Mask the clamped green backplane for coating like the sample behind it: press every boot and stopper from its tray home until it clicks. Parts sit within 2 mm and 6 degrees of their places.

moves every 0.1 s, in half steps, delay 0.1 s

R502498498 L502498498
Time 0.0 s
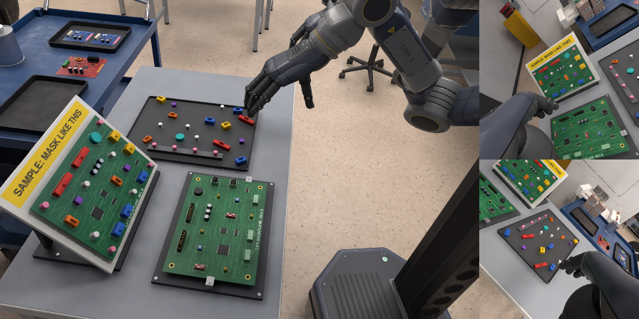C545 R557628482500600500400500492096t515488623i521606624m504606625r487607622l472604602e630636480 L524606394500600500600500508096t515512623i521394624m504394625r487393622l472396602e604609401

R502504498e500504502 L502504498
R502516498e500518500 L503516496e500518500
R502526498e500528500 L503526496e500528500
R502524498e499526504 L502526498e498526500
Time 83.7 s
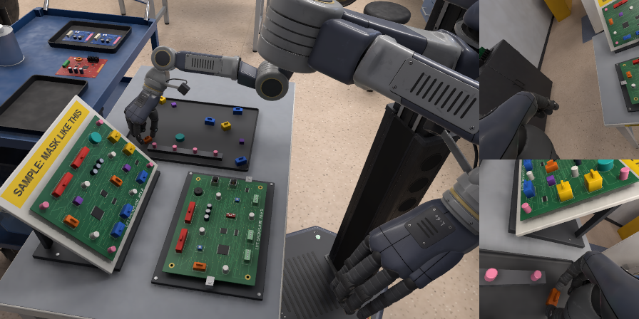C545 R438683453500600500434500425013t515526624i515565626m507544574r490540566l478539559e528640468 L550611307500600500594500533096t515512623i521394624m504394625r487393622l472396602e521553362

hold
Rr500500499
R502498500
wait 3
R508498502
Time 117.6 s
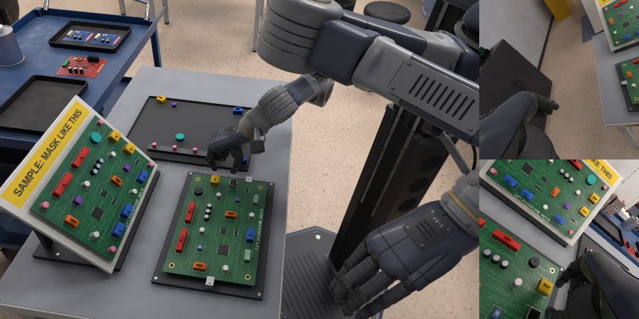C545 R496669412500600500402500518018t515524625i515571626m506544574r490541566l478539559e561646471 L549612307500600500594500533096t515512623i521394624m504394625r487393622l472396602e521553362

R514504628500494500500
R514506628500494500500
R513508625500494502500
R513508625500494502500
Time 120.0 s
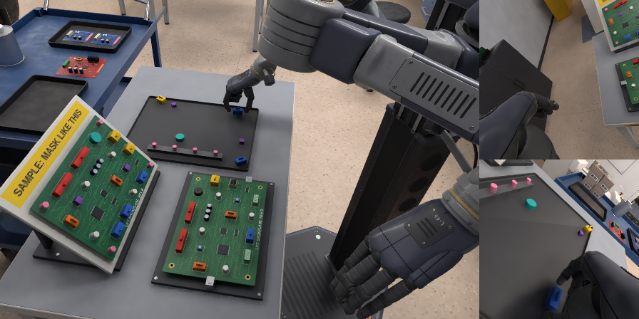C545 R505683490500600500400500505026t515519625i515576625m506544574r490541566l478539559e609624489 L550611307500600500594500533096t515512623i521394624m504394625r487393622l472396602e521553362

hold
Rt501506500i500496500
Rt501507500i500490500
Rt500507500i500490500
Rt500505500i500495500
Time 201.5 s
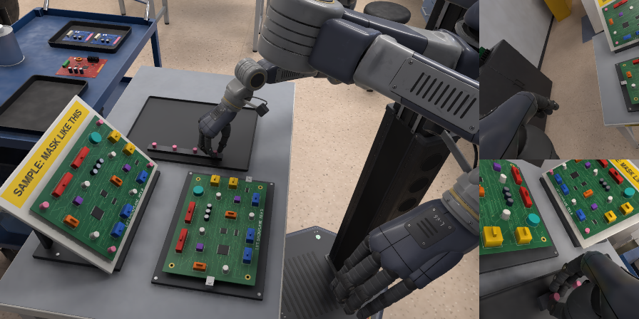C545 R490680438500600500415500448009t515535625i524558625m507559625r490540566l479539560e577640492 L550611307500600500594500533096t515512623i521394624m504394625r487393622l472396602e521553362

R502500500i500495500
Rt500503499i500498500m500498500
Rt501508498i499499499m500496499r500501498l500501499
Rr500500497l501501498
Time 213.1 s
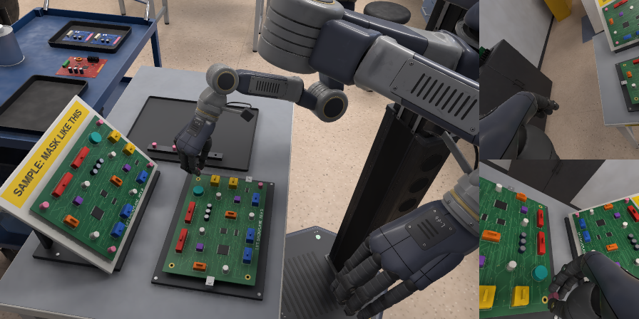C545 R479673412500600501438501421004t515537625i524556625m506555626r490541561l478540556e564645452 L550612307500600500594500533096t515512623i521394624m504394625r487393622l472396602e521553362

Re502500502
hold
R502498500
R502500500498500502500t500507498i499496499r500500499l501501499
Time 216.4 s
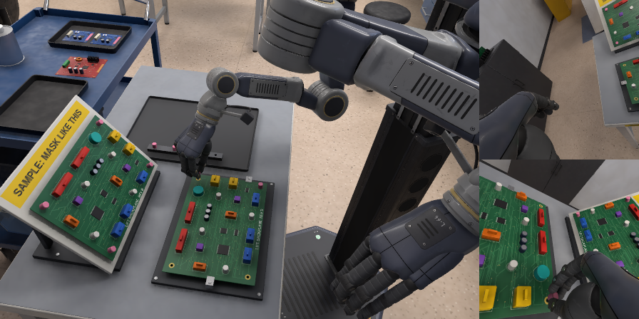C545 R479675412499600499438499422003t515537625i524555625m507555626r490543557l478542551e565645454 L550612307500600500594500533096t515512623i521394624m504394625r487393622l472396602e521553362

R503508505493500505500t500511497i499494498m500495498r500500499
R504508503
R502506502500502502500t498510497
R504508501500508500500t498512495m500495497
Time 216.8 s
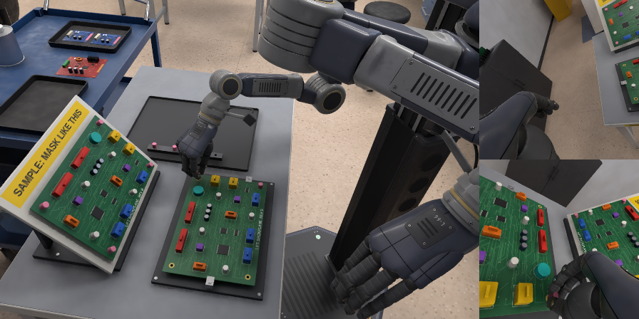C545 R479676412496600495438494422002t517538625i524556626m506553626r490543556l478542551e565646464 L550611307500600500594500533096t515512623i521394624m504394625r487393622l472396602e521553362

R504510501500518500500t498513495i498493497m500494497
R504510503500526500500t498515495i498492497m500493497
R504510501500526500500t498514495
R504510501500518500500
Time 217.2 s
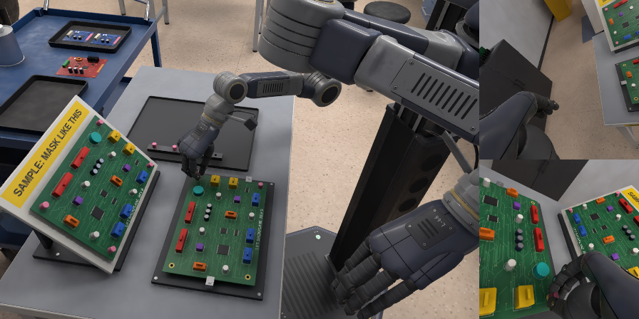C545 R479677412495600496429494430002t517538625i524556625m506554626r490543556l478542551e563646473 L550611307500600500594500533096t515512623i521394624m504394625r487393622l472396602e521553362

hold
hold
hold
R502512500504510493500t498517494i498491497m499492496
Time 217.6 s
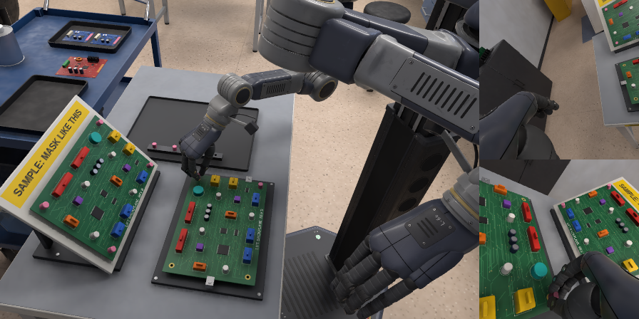C545 R479677412494600496424493436002t517538625i524556625m507553626r490543556l478542551e562646477 L550611307500600500594500533096t515512623i521394624m504394625r487393622l472396602e521553362

R502514498504522489500t498518493
R502516498504530493500
R504518501503532496500
R504516501502532498500m500491496
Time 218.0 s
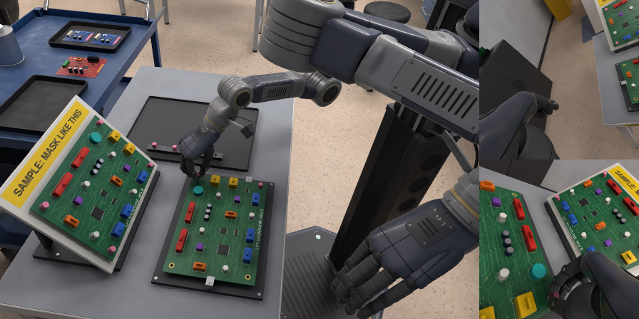C545 R479678412498600498415497447001t516538624i524555625m506554626r490543556l478542551e563646472 L550611307500600500594500533096t515512623i521394624m504394625r487393622l472396602e521553362

R504514501502534498500
R504514501500532498500
R504514501500528498500
R504510501500518498500
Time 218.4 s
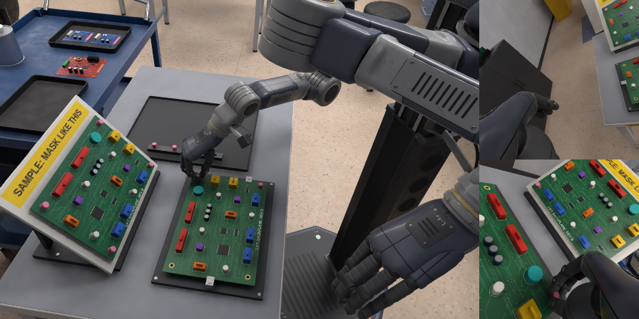C545 R479678412497600499405497469001t515538624i524555625m506554626r490543556l478542551e563646472 L550611307500600500594500533096t515512623i521394624m504394625r487393622l472396602e521553362

R502506500
hold
hold
R502504502t501514496i498494498m499492497
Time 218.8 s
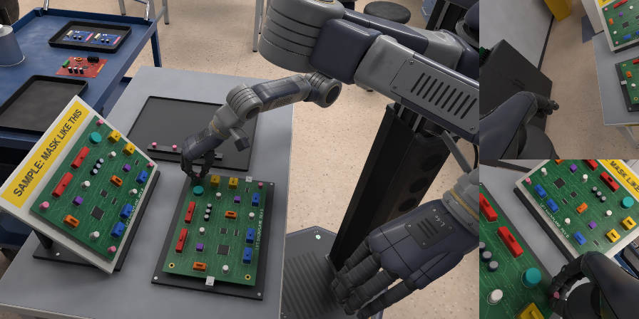C545 R479678412498600499403497476001t514538624i524554625m507555626r490543556l478542551e563646470 L550611307500600500594500533096t515512623i521394624m504394625r487393622l472396602e521553362

R500502502502500498500t500505499i499498499m500497499
R500502502t500499500i500501500m500501500
R502500502500502498500t500498500i500502500m500502500
R502488502t500497499i500503500m500504500
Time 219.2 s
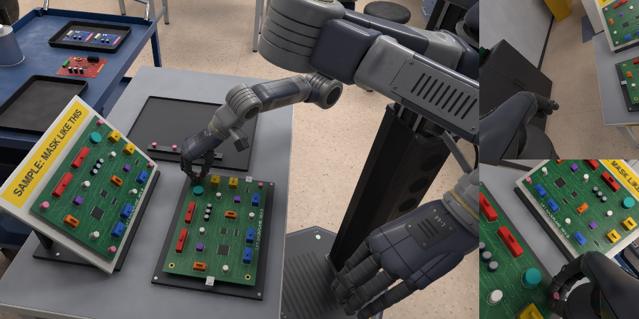C545 R479678412499600500403498477005t514536625i525556625m506556626r490543556l478542551e564646468 L550612307500600500594500533096t515512623i521394624m504394625r487393622l472396602e521553362

R502476502500500498500t500497500i500504500m500505500
R504476503t501489500i500512500m500513499r500500503l500498504
R509484504t501491500i500510500m500511499r500499504l500499503
R522492513i499507500m500507500r500498507l501498506
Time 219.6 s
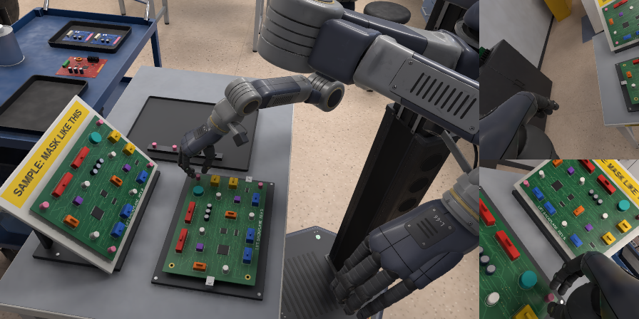C545 R480674412499600500403499477025t514527625i525566625m506567625r490542558l478540553e564646466 L550611307500600500594500533096t515512623i521394624m504394625r487393622l472396602e521553362

R530498521m500501500r500499504l501499503
R523508519500500498500r500501504l500500502
R511518508r500500502l500500502
R504520501r500500502l501499503
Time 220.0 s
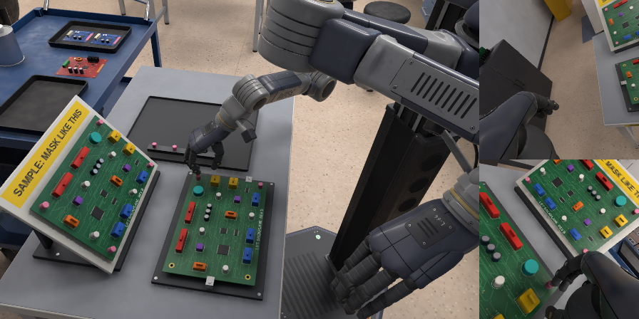C545 R484675415500600500403500477028t515525624i524568625m506569626r490542564l478540557e561646478 L550611307500600500594500533096t515512623i521394624m504394625r487393622l472396602e521553362

R502518500 L502500498
R504518501502500498500r500499501
R504514501i501503501r500499501
R504502503
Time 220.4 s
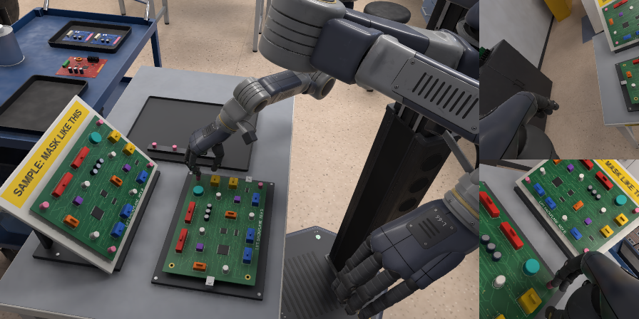C545 R484676415498600499403498477028t515525624i523567624m506569626r490541565l479538559e561646479 L550611307500600500594500533096t515512623i521394624m504394625r487393622l472396602e521553362

R502488502r500500501
R496472507i501503501
R486464518500498500500i500500501
R464476544500492500500i500499500
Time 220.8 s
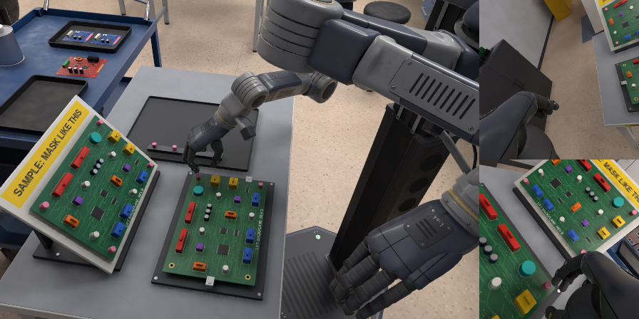C545 R482671417500600500403500476029t515525624i524570626m506569626r490541566l479538559e562646474 L550611307500600500594500533096t515512623i521394624m504394625r487393622l472396602e521553362

R439492569500488500500
R425506585500486500500
R426514583500486500500
R437516569502488500500
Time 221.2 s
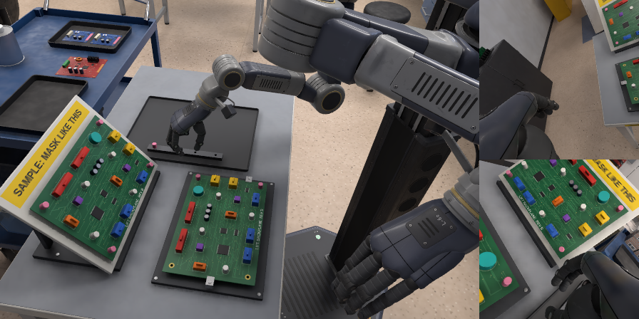C545 R470671431501600500405501468029t515525624i524569626m506569626r490541566l479538559e564646463 L550611307500600500594500533096t515512623i521394624m504394625r487393622l472396602e521553362

R452516553502492502500e463486431
R472518535
R488520520
hold
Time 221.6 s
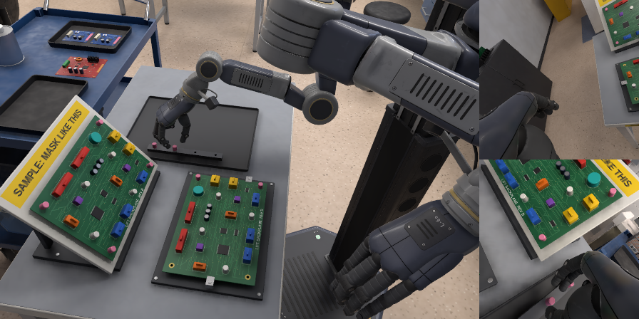C545 R460676441500600500407500463029t515525624i524569626m506569626r490541566l479538559e558644448 L550611307500600500594500533096t515512623i521394624m504394625r487393622l472396602e521553362

R502504502
hold
hold
R502508500t500504500i500495500m500495500
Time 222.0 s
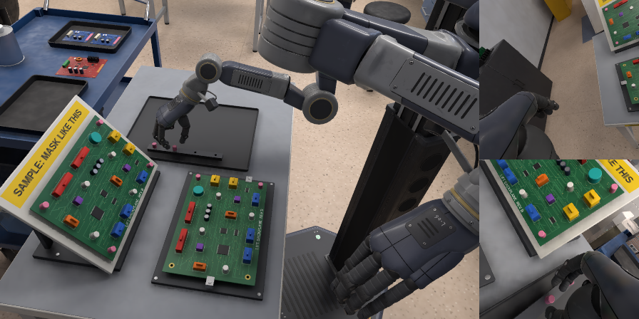C545 R460676441500600500407500463029t515525624i524569626m506569626r490541566l479538559e558644448 L550611307500600500594500533096t515512623i521394624m504394625r487393622l472396602e521553362

R502518502500498500500t500505500i500494500
R502518502t500505500i500494500m500495500
R502512502t500504500i500494500m500494500
Rt500504500i500494500m500494500
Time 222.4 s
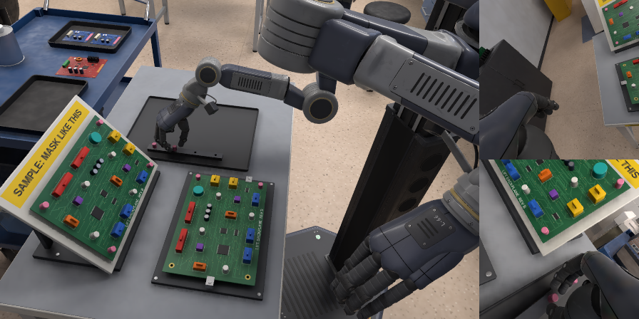C545 R460680442500600500407500463018t515530624i524562626m506563626r490541566l479538559e558644449 L550611307500600500594500533096t515512623i521394624m504394625r487393622l472396602e521553362

Rt500504500i500494500m500494500
Rt500504500i500494500m500494500
Rt500505500i499494500m500494500
Rt500503500i499494500m500494500
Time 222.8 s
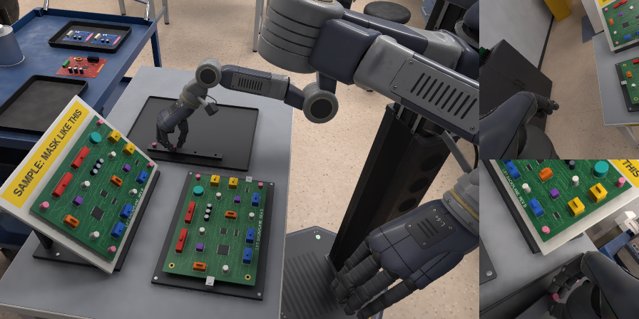C545 R460680442500600500407500463006t515534625i524555626m506555626r490541566l479538559e558644450 L550611307500600500594500533096t515512623i521394624m504394625r487393622l472396602e521553362

Rt500504498i499497498m500498498r500500499l500501500
Rt501505498i499498498r500500497l500501498
hold
Rr500500497l500500497
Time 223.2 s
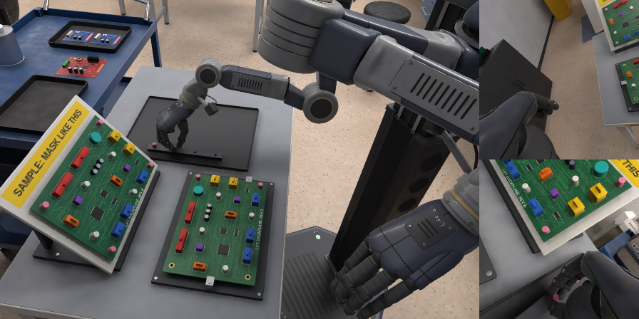C545 R460680442500600501407500463005t515535624i524554625m506555625r490541564l479539558e558644450 L550611307500600500594500533096t515512623i521394624m504394625r487393622l472396602e521553362

Rr500500497l500500498
R502494500
R502490500
R502484500
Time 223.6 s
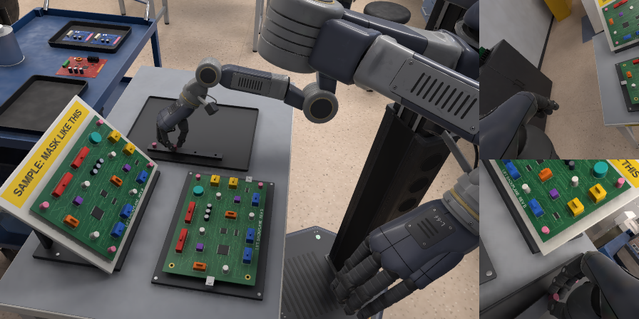C545 R460679442500600501407500463005t515535624i524555625m506555625r491541561l479539556e558644449 L550611307500600500594500533096t515512623i521394624m504394625r487393622l472396602e521553362

R502480500
R502468498
R508456491
R518450461500498500500
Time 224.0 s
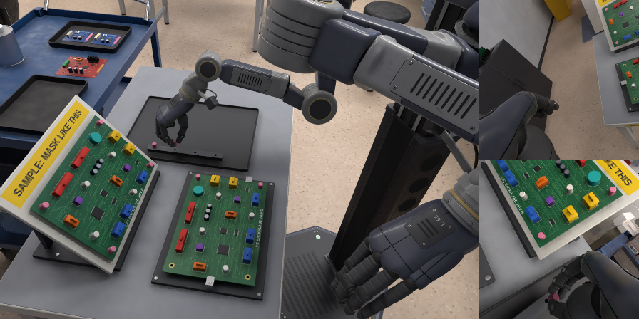C545 R460672441500600500407500463005t515535624i524555625m506555625r491541561l479539556e557644447 L550611307500600500594500533096t515512623i521394624m504394625r487393622l472396602e521553362

R528452426500494500500e509494477
R525468399500492500500e511490468
R518486385500494500500e506486460
R513496380500494500500e503482454
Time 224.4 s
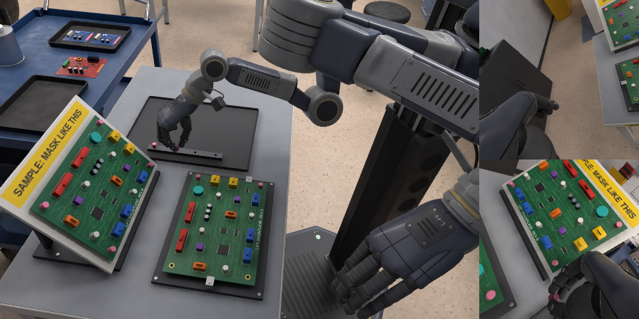C545 R465666421500600501409500458005t515535624i524555625m506555625r491541561l479539556e559642441 L550611307500600500594500533096t515512623i521394624m504394625r487393622l472396602e521553362

R510498382498494500500e502480451
R510498384498494500500e500476449
R512498384500494500500e498474449
R512498382500494500500e496470448
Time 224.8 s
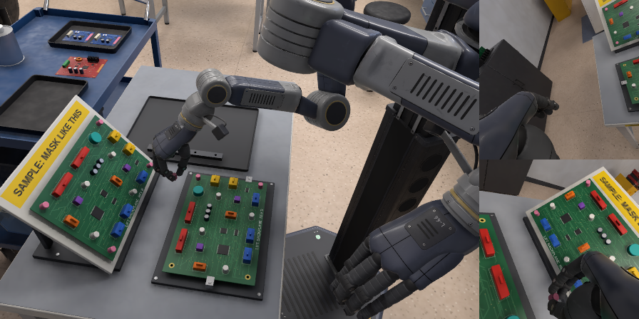C545 R466665398500600500411500455005t515535624i524555625m506555625r491541561l479539556e559638433 L550611307500600500594500533096t515512623i521394624m504394625r487393622l472396602e521553362

R512498384500494502500t499504499r499501499l500501499e494468450
R510498384500494502500e490464449
R510498384498494500500e486462450
R509500386498494500500e479458453
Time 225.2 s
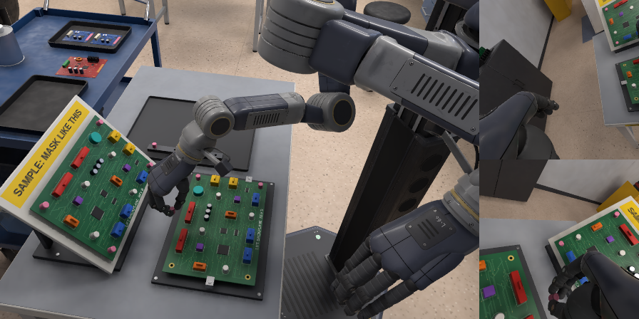C545 R468665371500600501413501451005t514535624i524554625m506555625r490541560l478540555e558631422 L550612307500600500594500533096t515512623i521394624m504394625r487393622l472396602e521553362

R510506392500494502500e476458458
R509524418
R506540450498498502500
R504542478498498500500
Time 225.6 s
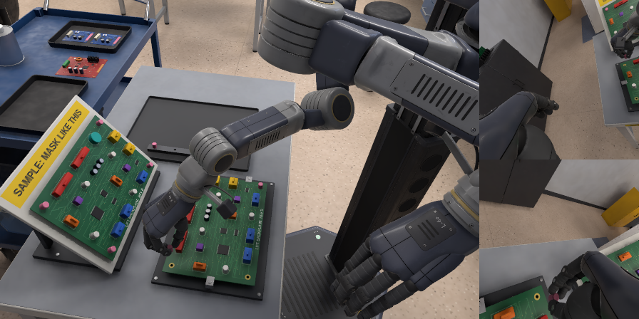C545 R470670349500600501415500448005t514535624i524554625m506555625r490541560l478540555e552622413 L550612307500600500594500533096t515512623i521394624m504394625r487393622l472396602e521553362

R501532496
R502518502
hold
hold
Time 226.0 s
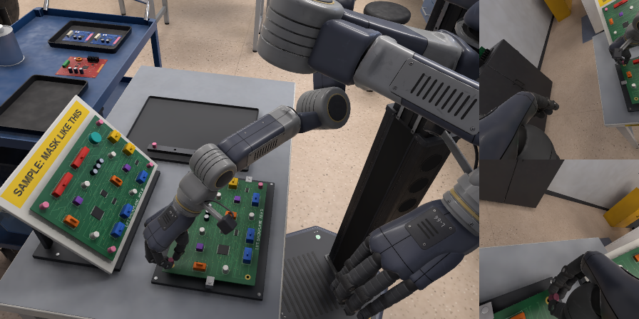C545 R470675348500600501415500447005t514535624i524554625m506555625r490541560l478540555e551623413 L550611307500600500594500533096t515512623i521394624m504394625r487393622l472396602e521553362

Rt501504499i500498500
hold
hold
R499498506
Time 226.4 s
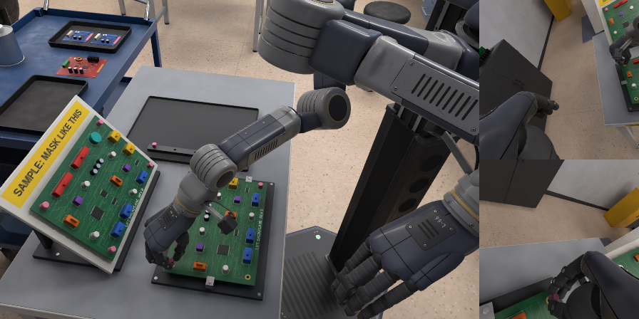C545 R470675348500600500415500447005t515535624i524554626m506555625r490541560l478540555e551623413 L550612307500600500594500533096t515512623i521394624m504394625r487393622l472396602e521553362

hold
hold
R501498504
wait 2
R504500503497500504500t501508498i499497499m499496499
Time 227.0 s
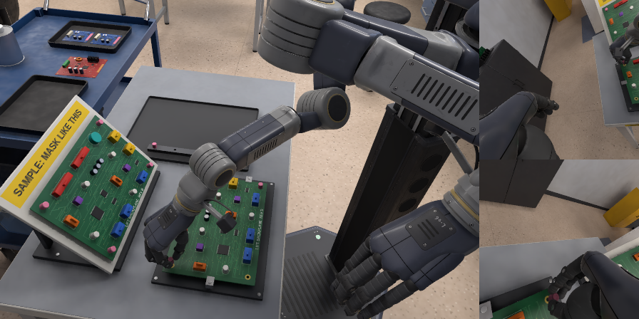C545 R470675348500600500415500447005t515535624i524554626m506555625r490541560l478540555e551623413 L550612307500600500594500533096t515512623i521394624m504394625r487393622l472396602e521553362

R505500503494500507500t502513496i498494498m499494498r500500499l501500499
R505502505494500509500t502514495i498493497m499493497r500501498l500501498
R504502503496500507500t502514496i498492497m500493497r500501497
R504504503t501509498i499494498m500495498l500501498
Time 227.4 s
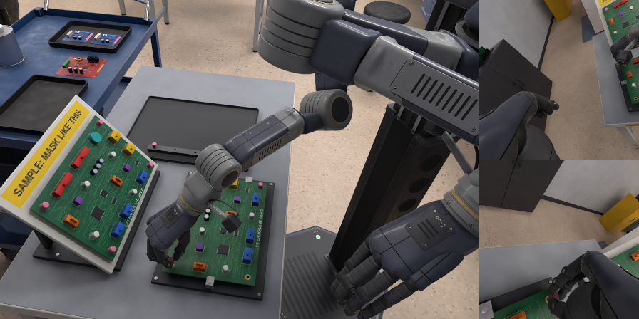C545 R470676349495600497415494447003t515537624i524554626m506555625r490542558l478541553e554626416 L550611307500600500594500533096t515512623i521394624m504394625r487393622l472396602e521553362

R502506502r500501498l500500498
R502508502500508500500t501509497
R502508502500518500500t501510497r500501499
R504508503500526500500t501512496i498494497m500494497
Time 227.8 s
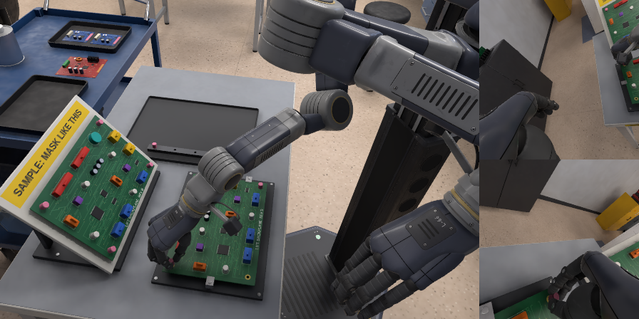C545 R470676348494600497412493453003t515536624i524554626m506555626r490543556l478541551e554626416 L550611307500600500594500533096t515512623i521394624m504394625r487393622l472396602e521553362

R504510503500528500500t501513496i498493497m500493497
R502508502500518500500t501514495
hold
hold
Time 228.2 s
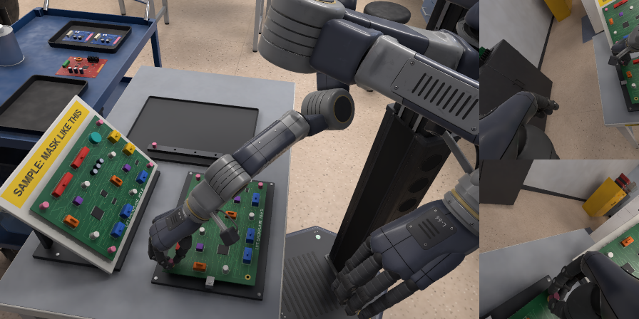C545 R470677348493600498407493465002t515537624i524554625m506555626r490543556l478541551e554625415 L550611307500600500594500533096t515512623i521394624m504394625r487393622l472396602e521553362

R503512505499512496500t502515494i498492497m500492496
R503516505499524494500t502517494i498491497m499491496
R504518503501530496500
R504520503501532496500
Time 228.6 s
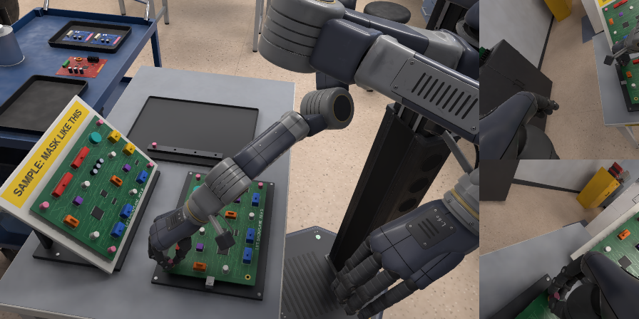C545 R470677348495600497403494476001t515538624i524553625m506555625r490543556l478541551e553623414 L550611307500600500594500533096t515512623i521394624m504394625r487393622l472396602e521553362

R504520503500532498500m500490495
R504514503500534500500
R504514503500534498500
R502514502500530498500
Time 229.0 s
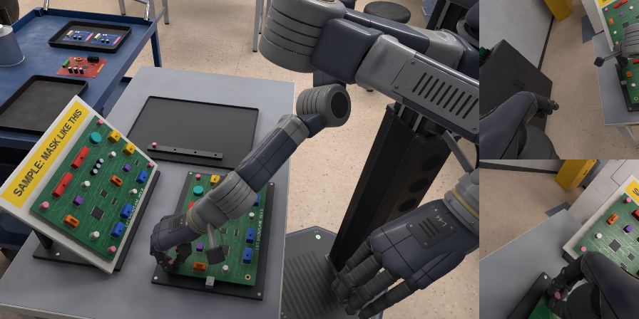C545 R470679348494600498400494500000t514538623i524552625m505555625r490543556l478541551e550620411 L550611307500600500594500533096t515512623i521394624m504394625r487393622l472396602e521553362

R502508502500518498500
R501504504
R501502504
hold
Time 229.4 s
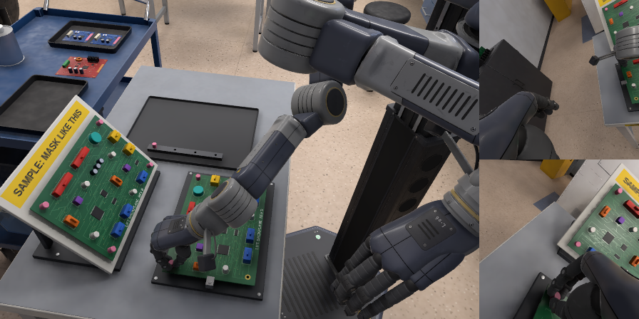C545 R470678348495600499401495511000t514538624i524551625m505555625r490543556l478541551e547616409 L550612307500600500594500533096t515512623i521394624m504394625r487393622l472396602e521553362

hold
hold
Re491504504
Re483510511
Re479512514
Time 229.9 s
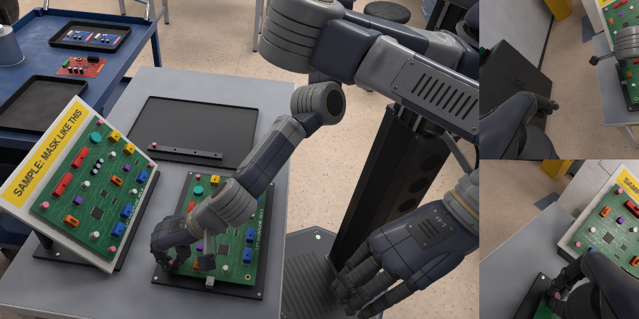C545 R470678348495600499401495511000t514538624i524551625m505556626r490543556l478541551e546618410 L550611307500600500594500533096t515512623i521394624m504394625r487393622l472396602e521553362

Re479510514
Re479508514
Re477508514
Re477506512
